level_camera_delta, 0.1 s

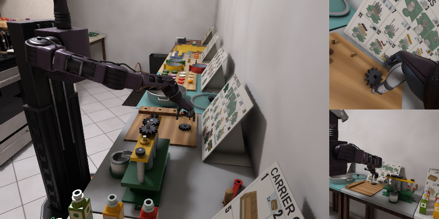R 114 522 994, 0 100 0, 98 0 -20, 48, tips 12 -2 104, 12 80 106, 6 36 62, -8 34 56, -18 33 50. Base. Camera 1408, 1 43 90, 100 -2 0

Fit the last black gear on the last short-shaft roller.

R500512500500500500499t500500500m500500500r500500500l500500500 B500500500
